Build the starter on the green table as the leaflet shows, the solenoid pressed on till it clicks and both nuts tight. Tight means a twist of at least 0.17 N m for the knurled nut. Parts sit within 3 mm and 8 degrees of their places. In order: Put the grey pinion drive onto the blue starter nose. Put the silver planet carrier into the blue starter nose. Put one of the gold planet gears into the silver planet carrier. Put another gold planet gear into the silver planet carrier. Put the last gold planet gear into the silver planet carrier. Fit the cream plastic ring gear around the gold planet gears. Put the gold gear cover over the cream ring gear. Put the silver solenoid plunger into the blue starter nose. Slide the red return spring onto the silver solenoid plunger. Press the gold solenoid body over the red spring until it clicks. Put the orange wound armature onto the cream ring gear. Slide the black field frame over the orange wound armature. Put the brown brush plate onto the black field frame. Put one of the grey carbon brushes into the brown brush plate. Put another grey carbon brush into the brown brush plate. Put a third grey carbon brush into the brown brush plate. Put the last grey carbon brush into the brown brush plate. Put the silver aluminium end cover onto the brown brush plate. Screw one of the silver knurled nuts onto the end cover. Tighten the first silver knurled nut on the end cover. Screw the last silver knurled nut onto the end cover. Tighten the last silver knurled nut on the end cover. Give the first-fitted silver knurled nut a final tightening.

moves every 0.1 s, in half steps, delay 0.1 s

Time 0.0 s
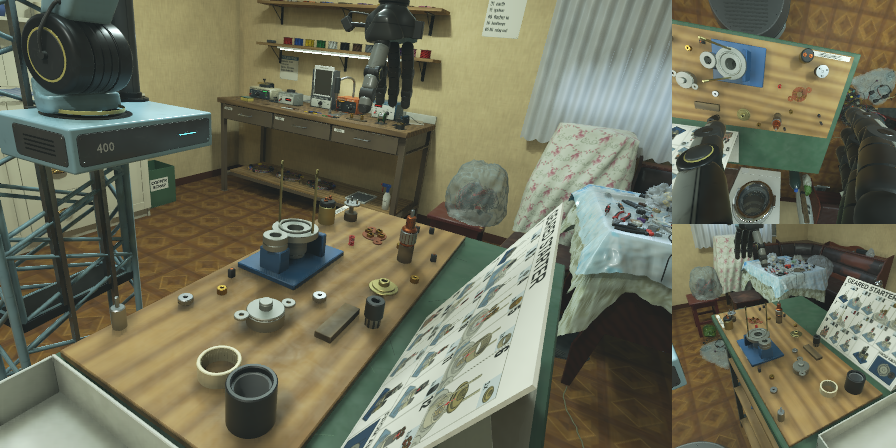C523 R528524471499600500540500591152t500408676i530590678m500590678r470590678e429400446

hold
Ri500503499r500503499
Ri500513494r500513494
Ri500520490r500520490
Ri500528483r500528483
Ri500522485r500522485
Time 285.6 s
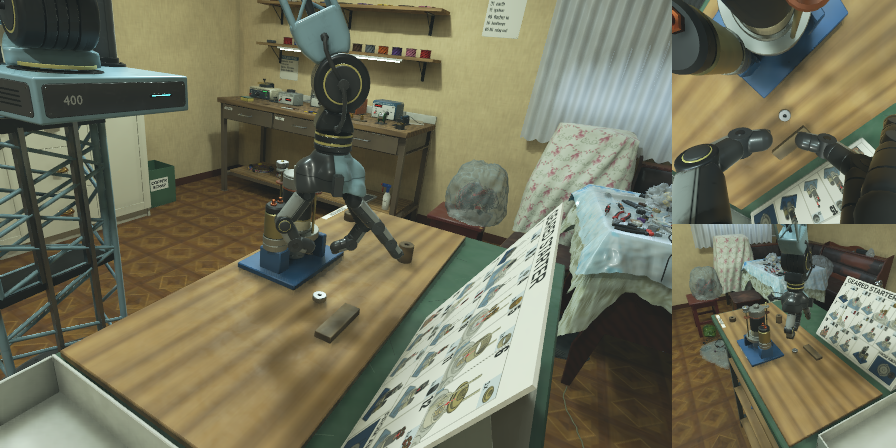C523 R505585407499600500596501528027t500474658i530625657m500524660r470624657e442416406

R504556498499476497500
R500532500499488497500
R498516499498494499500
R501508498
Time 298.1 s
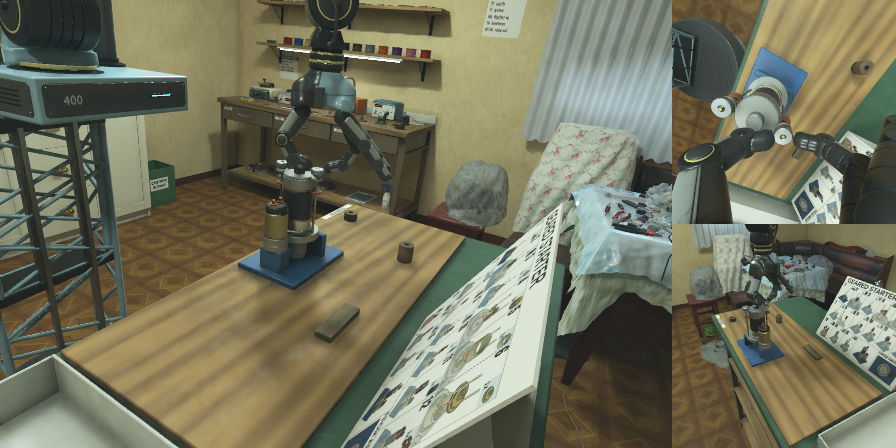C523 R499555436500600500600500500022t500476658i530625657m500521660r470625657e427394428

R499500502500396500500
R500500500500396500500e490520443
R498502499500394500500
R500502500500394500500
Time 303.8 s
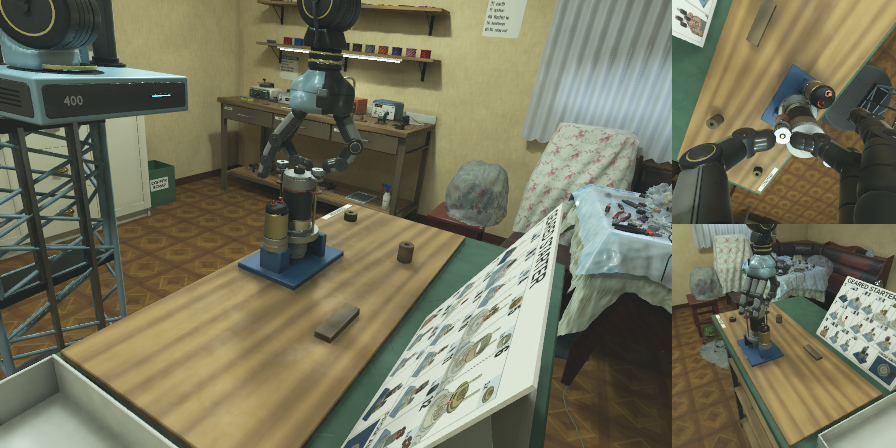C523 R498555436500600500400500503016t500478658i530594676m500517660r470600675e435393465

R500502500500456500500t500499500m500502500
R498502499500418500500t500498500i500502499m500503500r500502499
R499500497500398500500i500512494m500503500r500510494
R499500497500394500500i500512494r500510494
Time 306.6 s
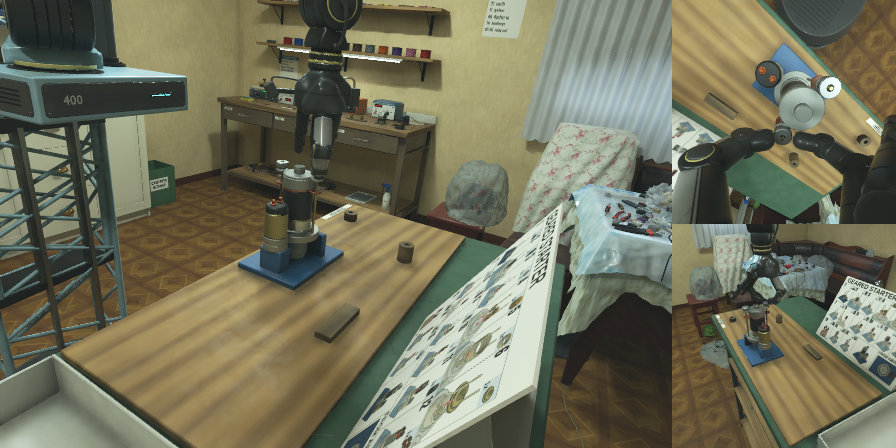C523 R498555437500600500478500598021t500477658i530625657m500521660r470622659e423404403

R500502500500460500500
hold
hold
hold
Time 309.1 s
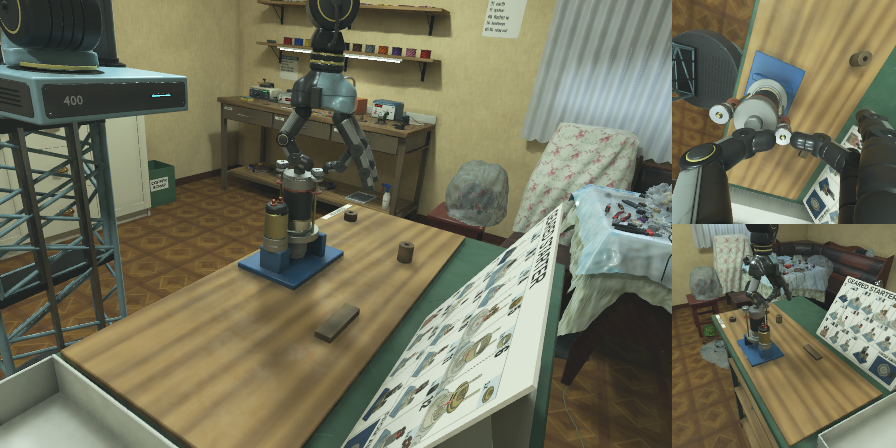C523 R499555436500600500596500471016t500478658i530601674m500518660r470599675e428394430

R498500499500606500500r500497501
R498500499500606500500
R497500498500606500500t500506498i500496501m500492497
R497498498500606500500
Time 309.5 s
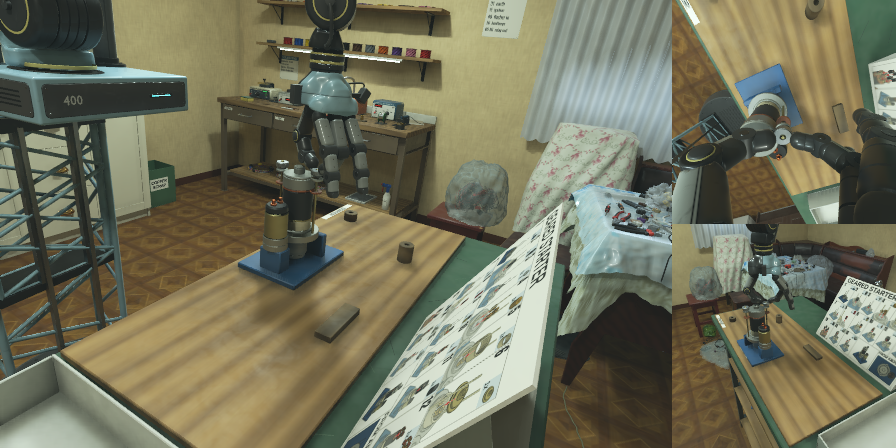C523 R499555436500600501549501413016t500478658i530598675m500517660r470595676e430393439

R496500500498606499500e506496541
R497500501500606500500
R497500501500606500500
R497500501500606500500
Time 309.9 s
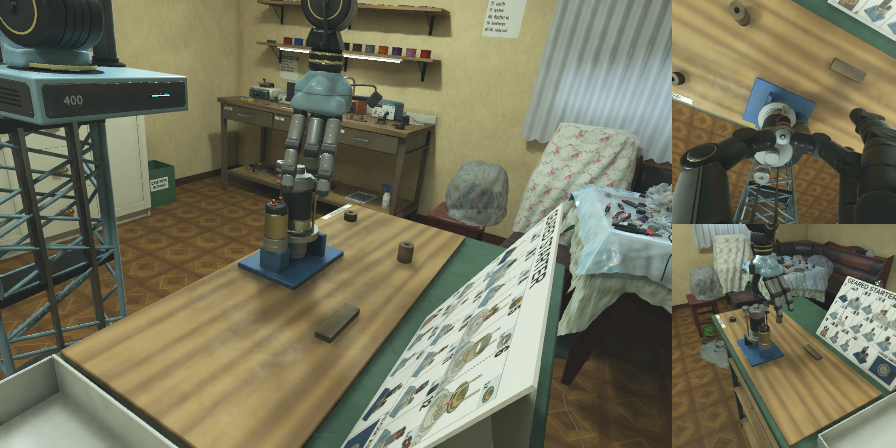C523 R499555436500600501474501403016t500478659i530594676m500517660r470595676e431392447

R496500502500606500500
R496500502500606500500
R496500502500606500500
R498500503499606502500
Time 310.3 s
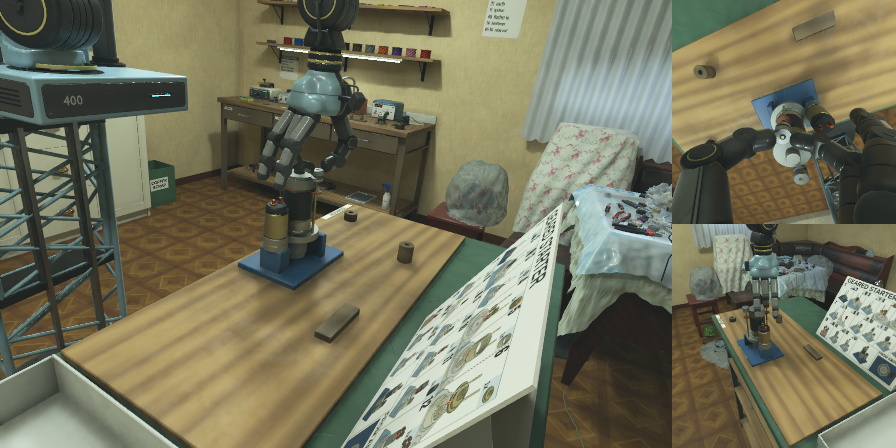C523 R498555436500600500415501448016t500478659i530594676m500517661r470595676e433392457

R498500503499598502500
R498500503500564500500
hold
hold
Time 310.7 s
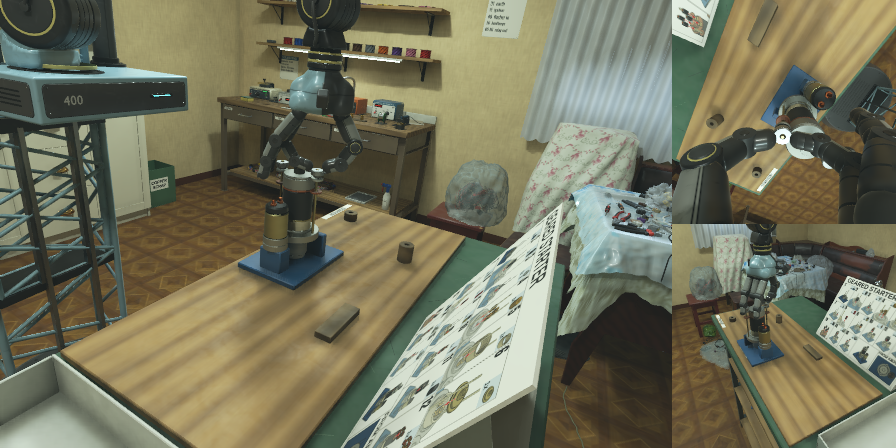C523 R498555436500600500400500503016t500478659i530594676m500517661r470595676e435393465

hold
Rt500503498m500496498
R499498502t500499500m500499500
R499500502m500501500e500500493
R499502502500492500500t500499500e502500489
R500502500500456500500t500498500m500502500e499498478
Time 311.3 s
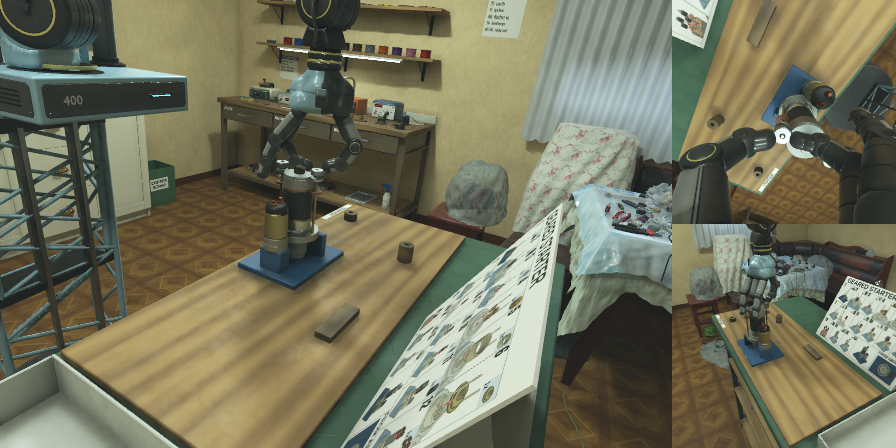C523 R498555436500600500400500503016t500478659i530594676m500517661r470595676e435393465

R499502497499418502500i500502499m500503500r500502499
R499500497499396502500t500496500m500504500
R501500498500392500500
R501500498500394500500t500498500i500506497r500506497
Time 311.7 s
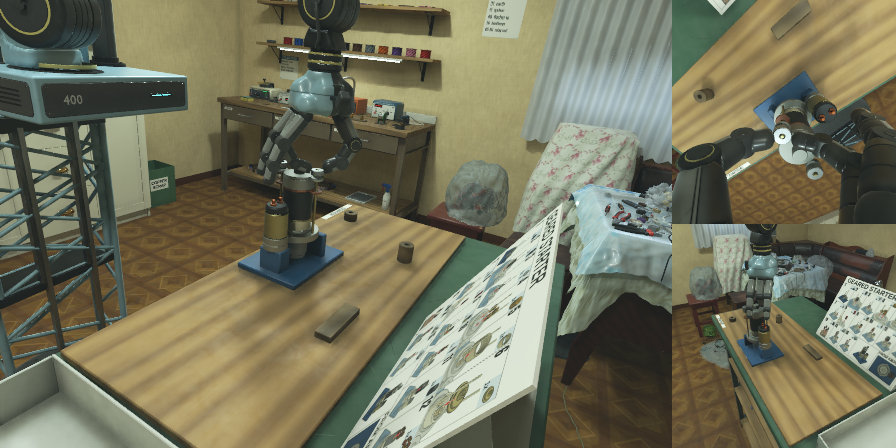C523 R498555436499600500410499456021t500476659i530595675m500520661r470596675e434392460

R501500498500394500500t500501500i500517491r500515492e489498449
R501500498500394500500t500502499i500518490r500517490
R501498498502394501500i500520487m500500499r500516490
R502498501502394501500i500514490r500513491
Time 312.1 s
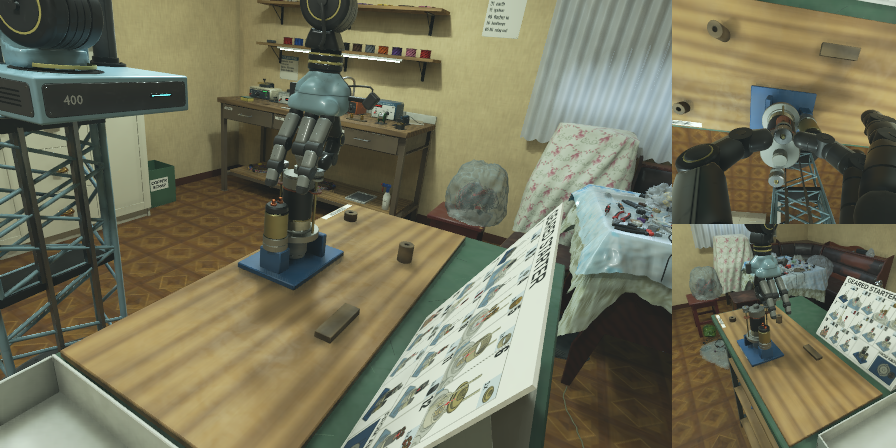C523 R498555436500600499466499406024t500475659i530609668m500522661r470608669e432392450

R502500501500394500500i500509493r500510493
R500502500500394500500i500504496r500507494
R500500500500394500500i500502498r500504496
R502500501500394500500
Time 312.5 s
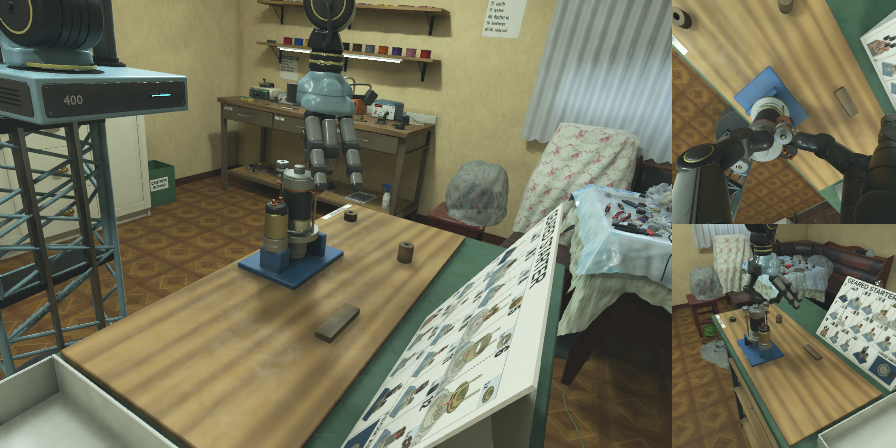C523 R499555436500600500541500409023t500476658i530623659m500522660r470623659e430392442

R502500501500394500500r500503497e492508448
R500500500500394500500r500503497
R499502497500394500500r500503497
R499502502499394502500
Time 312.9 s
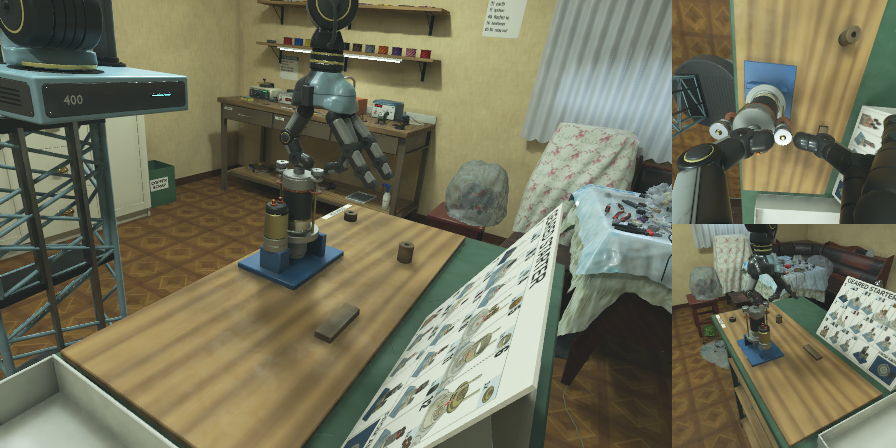C523 R499555436500600500593500463022t500476657i530624657m500522660r470619662e429393432

R501500503499394502500r500503497
R499500502502394501500r500503497
R498500499502396501500e488518442
R498500499500396500500
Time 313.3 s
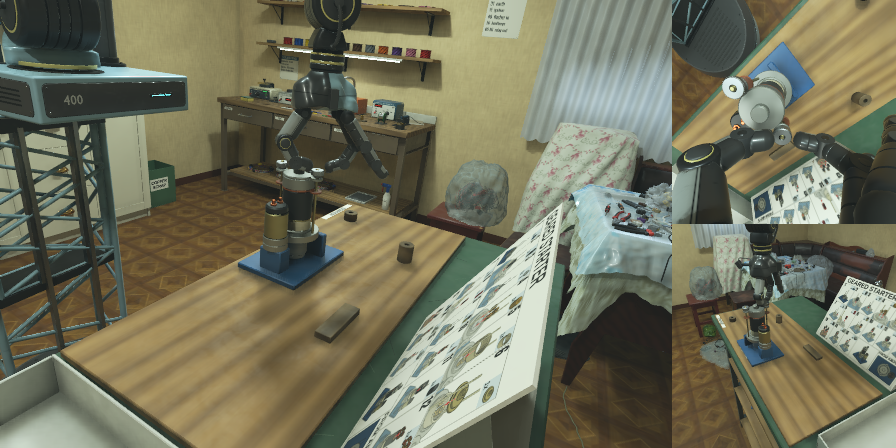C523 R499555437500600500593500537022t500476658i530624657m500522660r470617664e427396423

R500500500500394500500
R499500502500394500500r500506495
R497502501500396500500e491526441
R497502501500398500500
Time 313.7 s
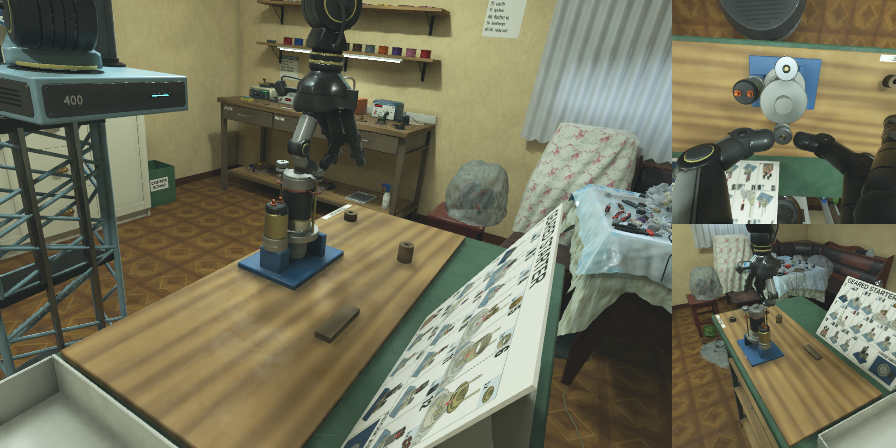C523 R499555437500600500541500591022t500476658i530624657m500522660r470616665e425400412

R498500499500398500500r500505496
R498500499500398500500r500505496
R498500499499422502500r500505496
R500502500500460500500r500504496
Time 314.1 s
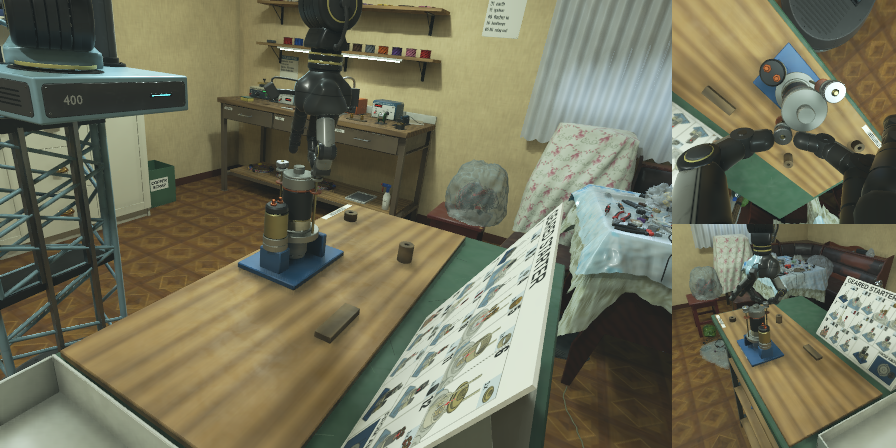C523 R498555437500600500469500595022t500476658i530624657m500522660r470620661e423406400

R502500501
hold
hold
Rt500503500m500497500
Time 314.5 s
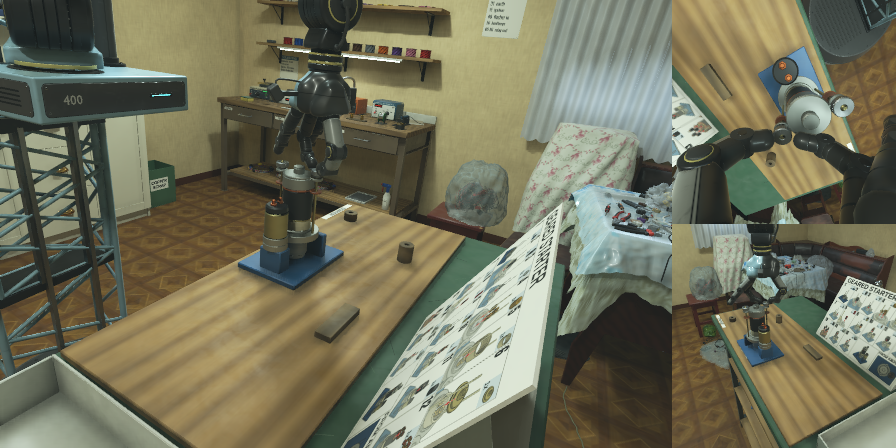C523 R498555437500600500452500588022t500476658i530624657m500522660r470624657e422407397

Rt500505500m500495500
hold
Rt500499500m500495500
Rt500500499m500498499
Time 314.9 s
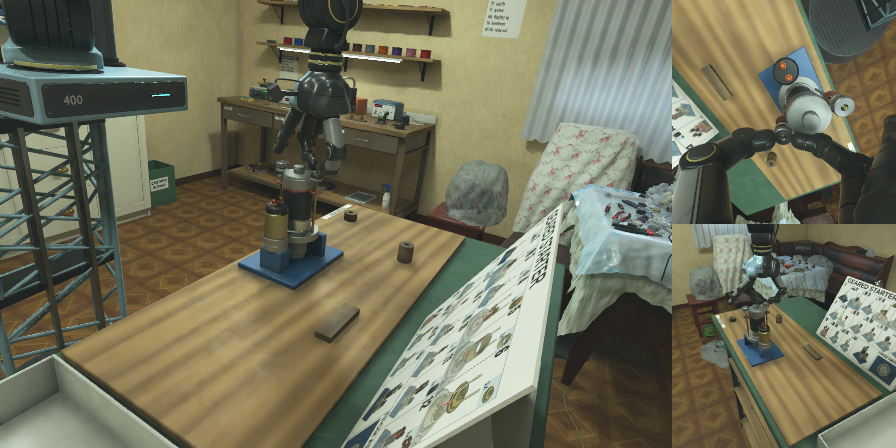C523 R498555436500600500453500588018t500478658i530624657m500519660r470624657e422407397

Rt500502498i500496503m500496497r500497503
Rt500505497i500493506m500494496r500493506
Ri500492506r500493506
R500500500500522500500t500506498i500492506m500493497r500492506
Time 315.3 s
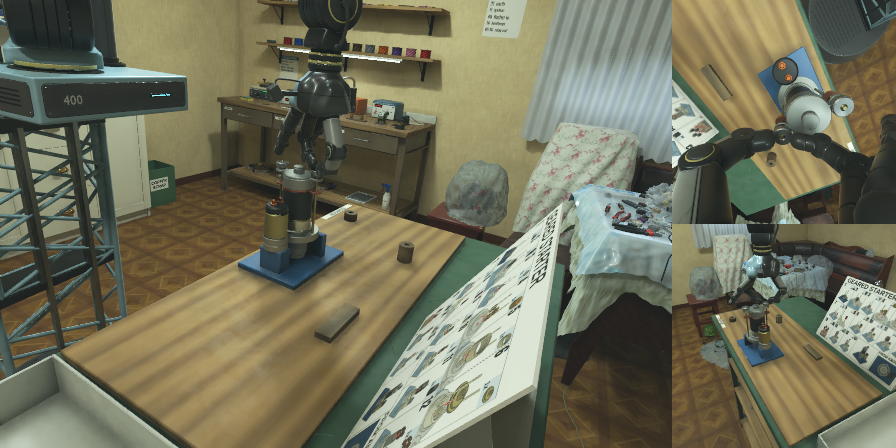C523 R498555437500600500453500588017t500477658i530621660m500518660r470622659e422407398

R500500500500560500500i500492506r500492506e506484529
R500500500500590500500i500492505r500492506
R502500501500602500500i500492505r500492505
R502500501500602500500i500492505r500492505
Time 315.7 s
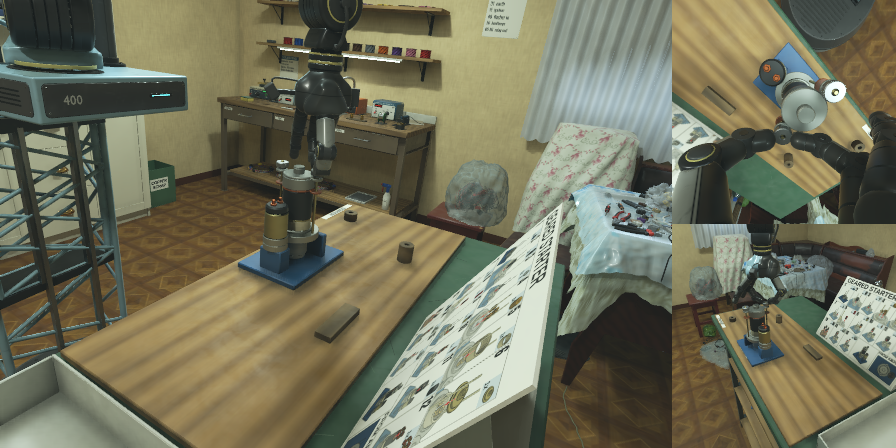C523 R498555436500600500487500599017t500478658i530612667m500518660r470612667e423404403

R502500501500604500500i500492505r500492505
R500500500500606500500i500492504r500492505e510480550
R500500500500606500500i500492504r500493504
R501500498500606500500i500493504
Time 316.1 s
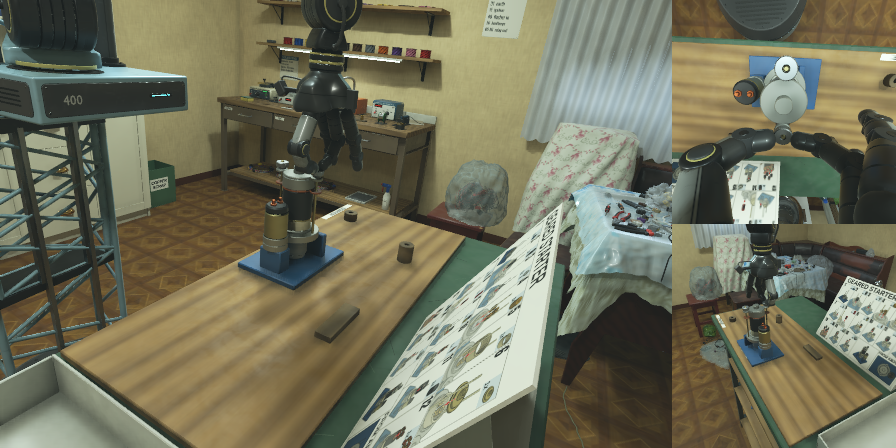C523 R499555436500600500558500581017t500478658i530602673m500518660r470603673e425399414

R501500498500606500500
R501500498501606498500
R501500498501606498500r500498501
R501500498500606500500
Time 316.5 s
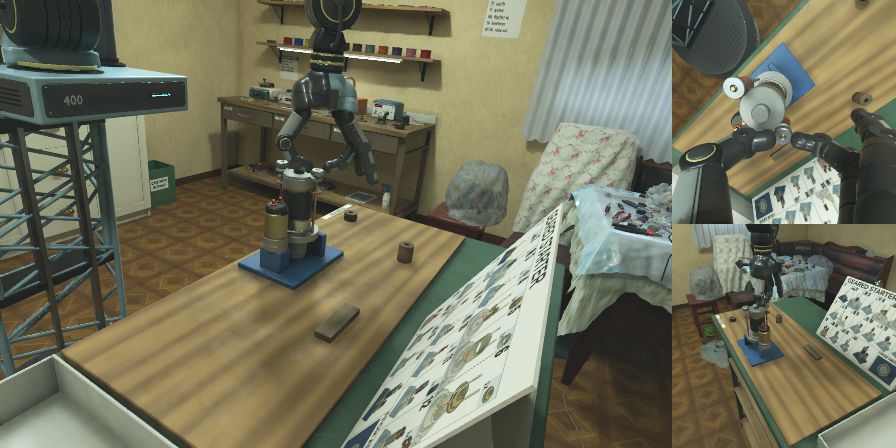C523 R499555436500600500598500518017t500478658i530595676m500518660r470599675e427395425

R501500498500606500500e508490545
R499500497500606500500
R498500499500606500500
R500500500498606499500
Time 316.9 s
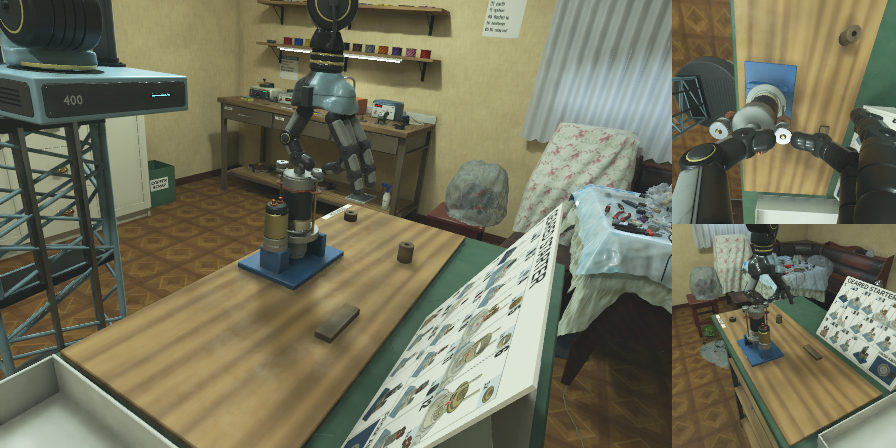C523 R499555436500600501583501445016t500478658i530595676m500518660r470597676e429393434

R499500502498606499500
R500500500500606500500
R500500500500606500500e508498537
R500500500500606500500
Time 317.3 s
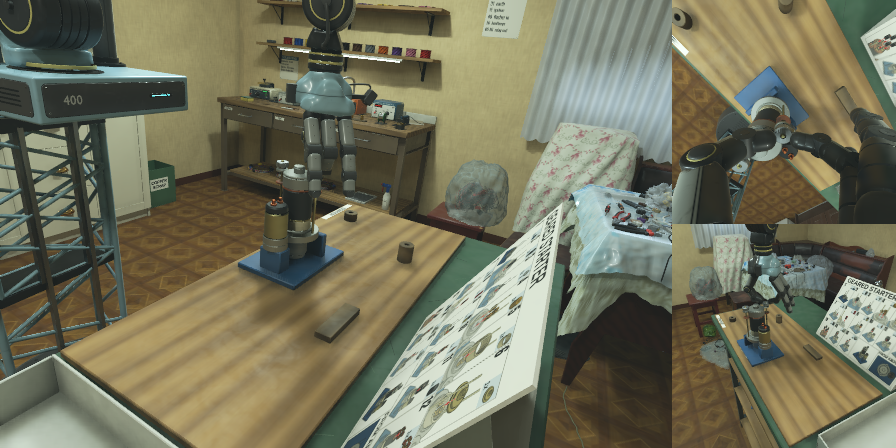C523 R498555436500600501513501401016t500478658i530595676m500518660r470597676e431392445

R500500500500606500500
R499500502500606500500
R499500502500606500500
R499500502500606500500
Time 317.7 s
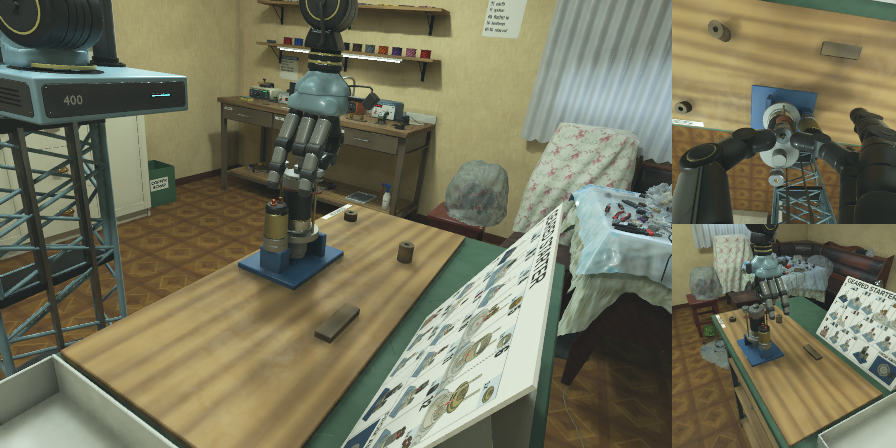C523 R498555436500600501448501414016t500478658i530595676m500518660r470597676e432392452

R499500502499606502500
R499500502499606502500
R499500502500600500500e508504537
R497500501500564500500
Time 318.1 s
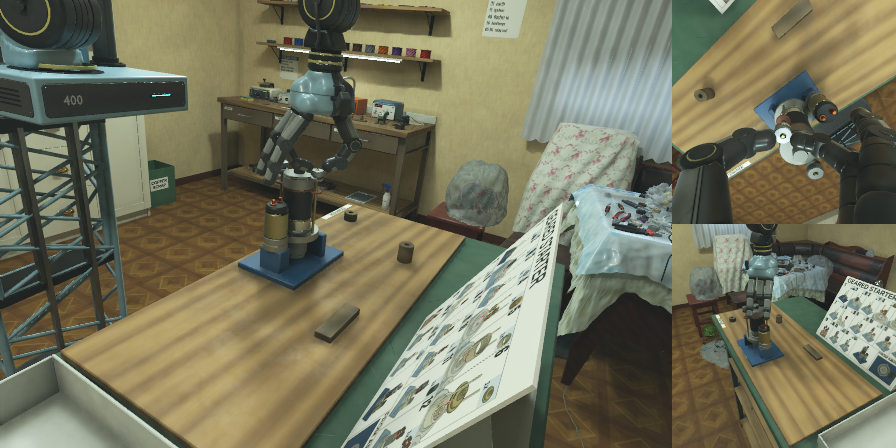C523 R498555436500600500403500474016t500478658i530595676m500518660r470597676e434393462

R498500499500524500500
hold
hold
hold
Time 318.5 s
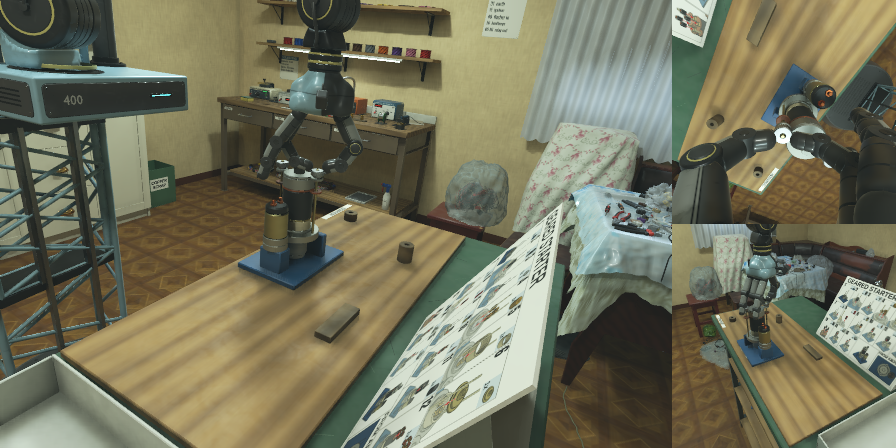C523 R498555436500600500400500503016t500478658i530595676m500517660r470597676e435393464

R498498499t500504498m500495498
Rt500501499m500498499
Rt500499500m500501500
R498502499500494500500
R498502499500458500500t500499500m500502500
R500502500500418500500t500498500m500502500
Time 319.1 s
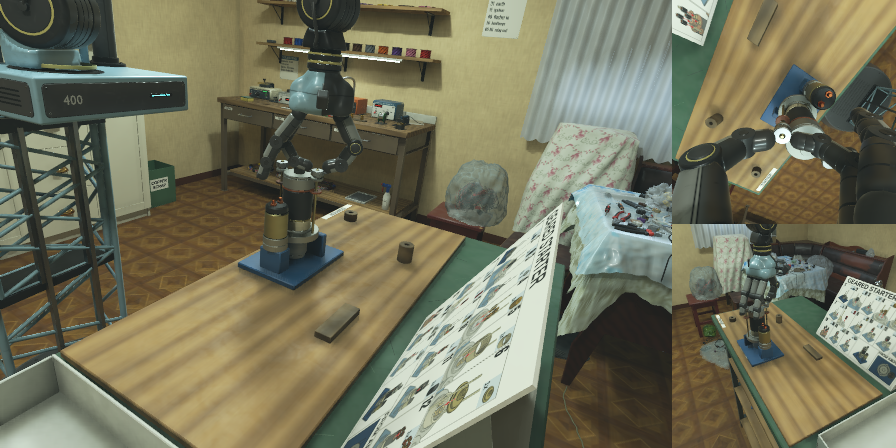C523 R498555436500600500400500498018t500477658i530595676m500518660r470597676e435393464

R501500498500396500500t500498500m500502500
R501500498500392500500t500498500m500502500
R501500498500394500500t500499500i500510495m500502500r500509495
R501500498500394500500t500500499i500517491r500516490
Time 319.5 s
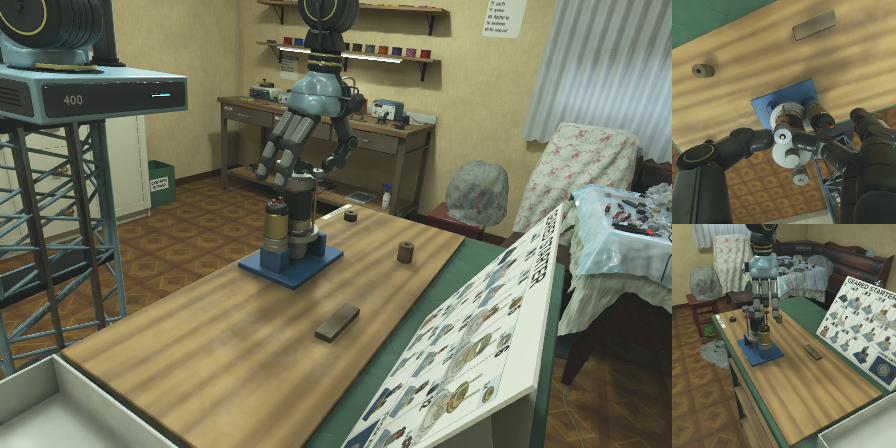C523 R498555436500600500427500432022t500475658i530595676m500520660r470597676e434392457

R501498498500394500500t500501500i500522486r500516490e489498452
R500498500500394500500t500501500i500518487r500516489
R501500498500394500500r500513490
R502500501500394500500i500508493r500510492
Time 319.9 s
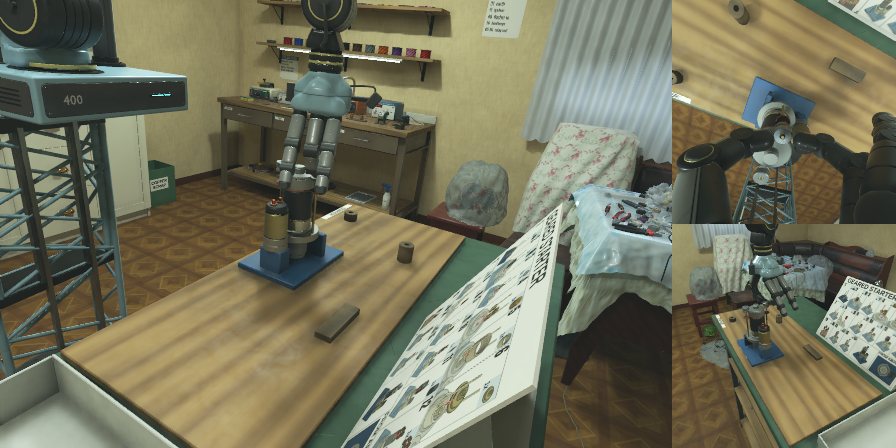C523 R498555436500600500494500400022t500476658i530618662m500521660r470617664e432392448

R502500501500394500500
R500500500500394500500i500503497
R500500500500394500500e492508448
R502500501500394500500r500501499
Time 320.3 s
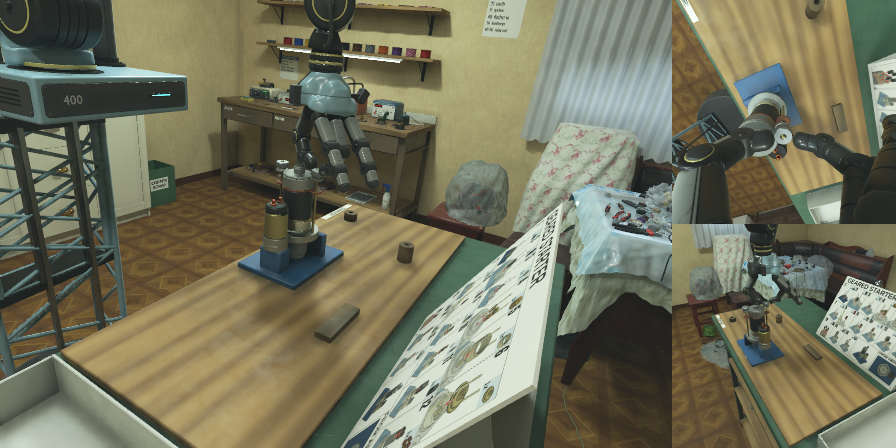C523 R499555436500600500572500431022t500477658i530624657m500521660r470624658e430393437

R500500500500394500500i500501500
R500502500500394500500
R499502502499394502500
R499502502499394502500
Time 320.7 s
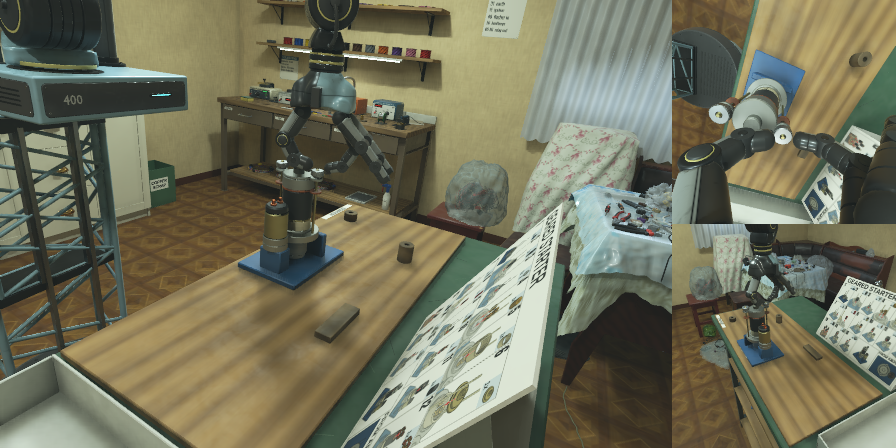C523 R499555436500600500600500491021t500477658i530625656m500521660r470625657e428394430

R499500502500396500500e491516445
R498500499502396501500
R498500499502394501500
R500500500500394500500
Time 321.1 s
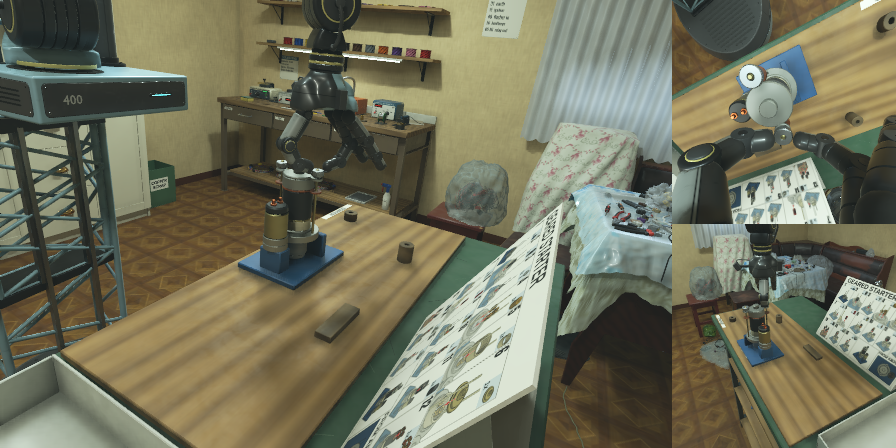C523 R499555436500600500579500562021t500477658i530625657m500521660r470625657e426397419

R499500502500394500500
R497500501500396500500
R498502499500398500500e490528443
R498502499500400500500
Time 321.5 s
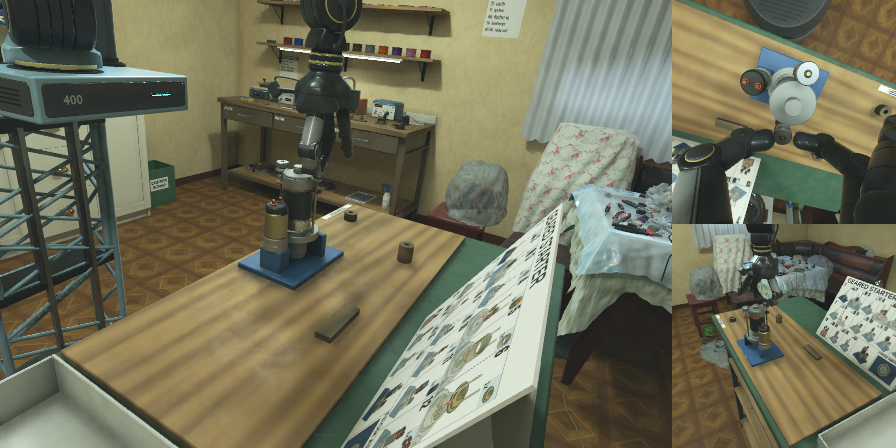C523 R498555437500600500514500599021t500477658i530625657m500521660r470625657e424401408

R498502499499400502500
R498500499500420500500
R500500500500458500500
hold
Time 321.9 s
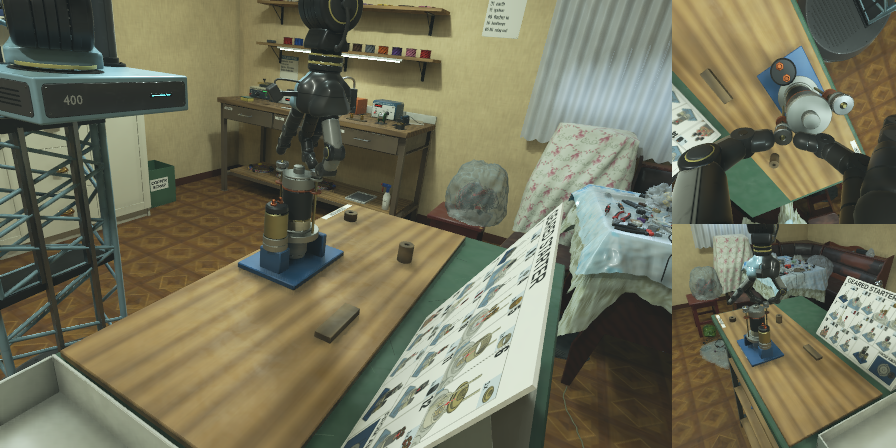C523 R498555436500600500453500589021t500477658i530625657m500521660r470625657e423407398

hold
hold
Rm500497500
Rm500495500
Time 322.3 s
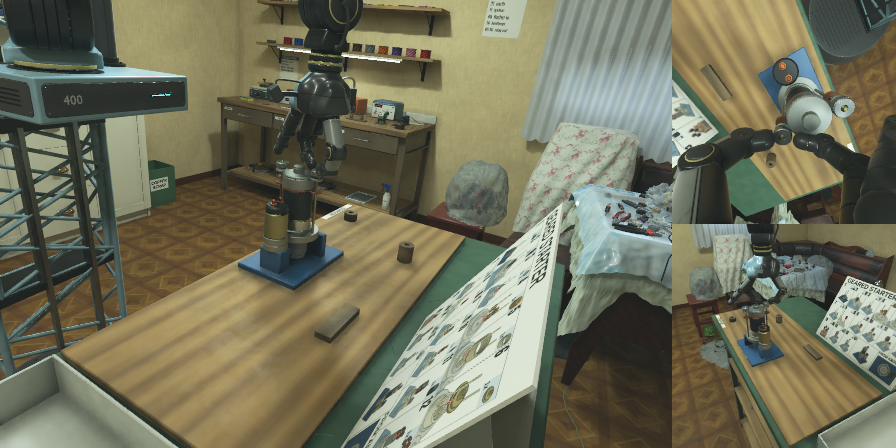C523 R498555436500600500453500588021t500477658i530625657m500521660r470625657e423408397

hold
Rm500495500
Rt500501499m500498499r500499501
Rt500503498i500497502m500496497r500496504
R500500500500522500500i500495505r500493506e500496507
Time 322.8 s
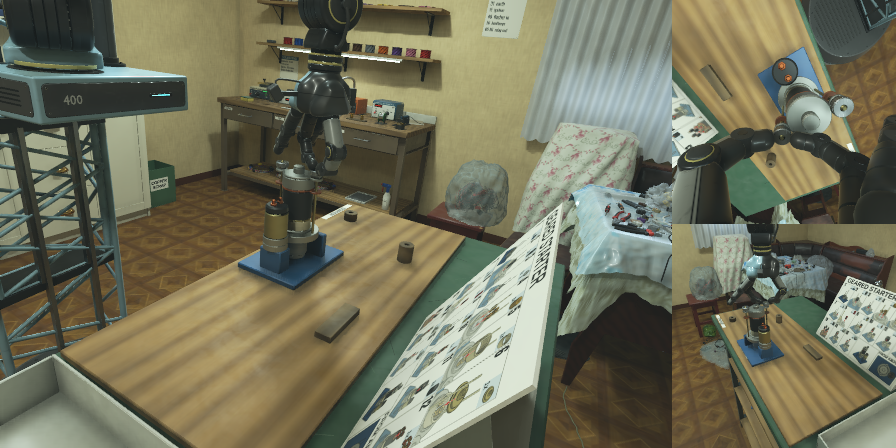C523 R498555437500600500453500588018t500477658i530624658m500518660r470624658e423407397

R500500500500562500500t500504499i500493506m500495498r500493506
R502500501500590500500i500492506r500494505
R502500501500600500500t500504499i500492506m500494498r500493505
R503500499500602500500i500492506m500493497r500493505
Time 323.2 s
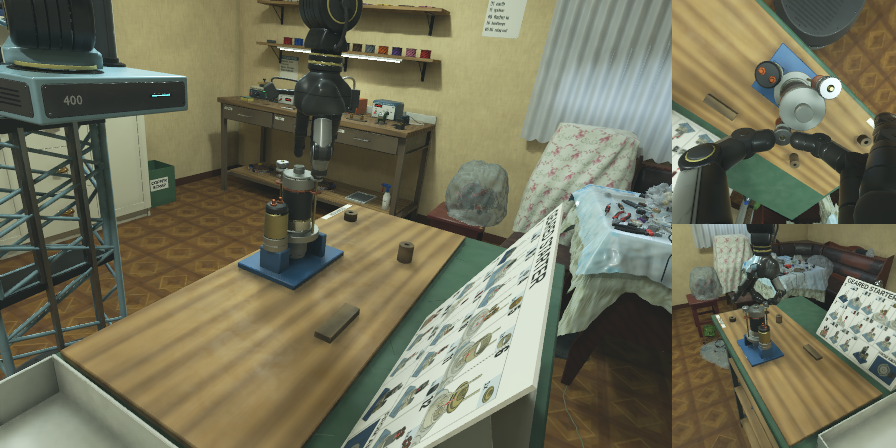C523 R498555437500600500496500600016t500477658i530616664m500517660r470617664e423404403

R503500499500604500500t500505498i500492505r500493505e510476550
R503500499500606500500i500492505m500492497r500492505
R501500498501606498500i500492505r500492505
R501500498500606500500i500492505
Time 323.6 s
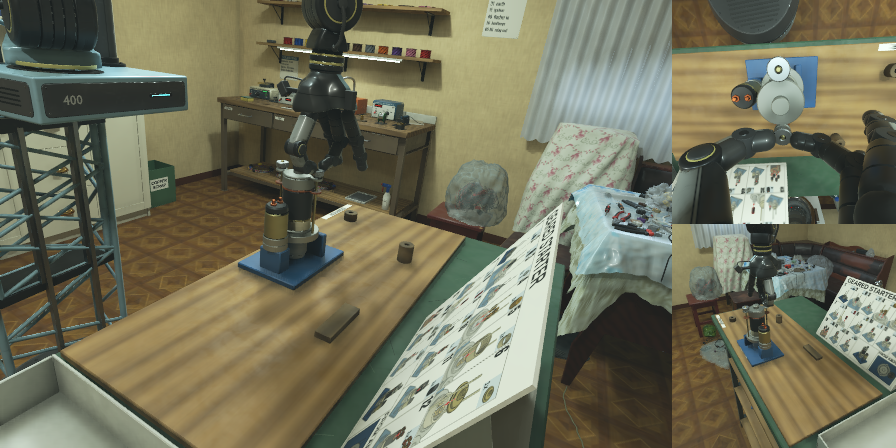C523 R499555437499600500566500575016t500478658i530607670m500517660r470608670e426399414

R501500498500606500500i500493504r500494503
R501500498500606500500
R499500497498606499500r500495502e507488546
R499500497500606500500t500505497i500498501r500495502
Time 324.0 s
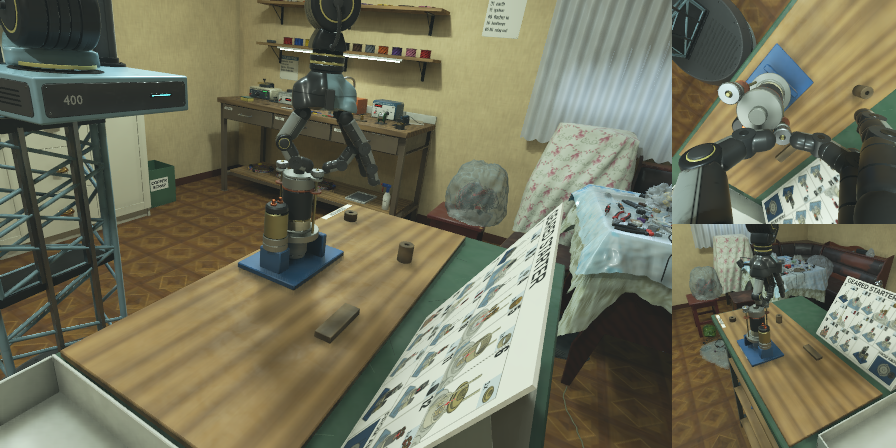C523 R499555436500600500600500509016t500478658i530599675m500517660r470601674e428395425

R499500497500606500500
R498500496500606500500i500498501r500496502
R497500498500606500500
R497500498498608499500
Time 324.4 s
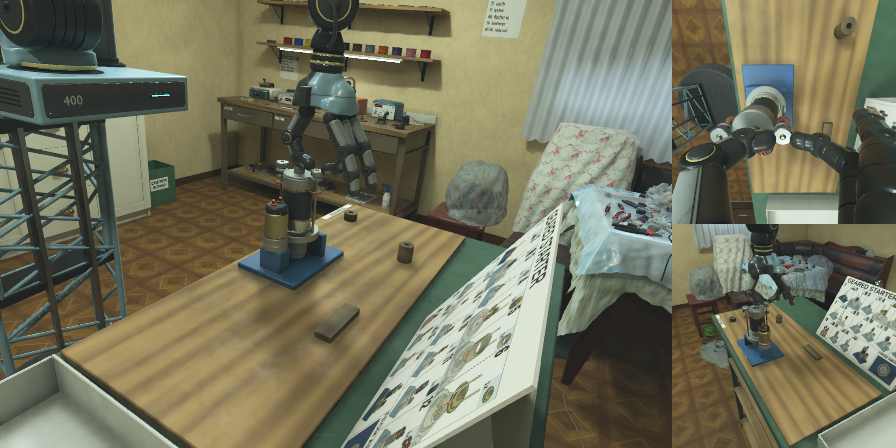C523 R499555436499600501578501437016t500478658i530598675m500517660r470596676e429394434

R497500498498606499500
R496500500500606500500
R496500500500606500500
R496500500500606500500
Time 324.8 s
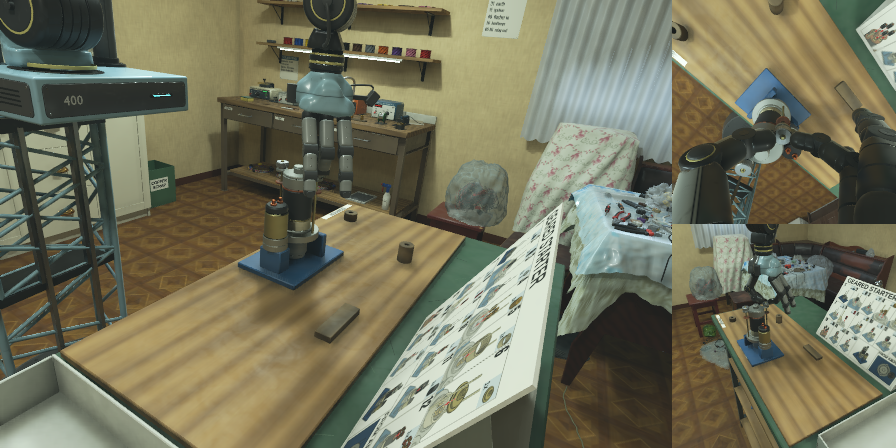C523 R499555436500600500512501401016t500478658i530597676m500517660r470594677e431392443

R496500502500606500500e508498537
R496500502500606500500
R496500502500606500500
R496500502500606500500
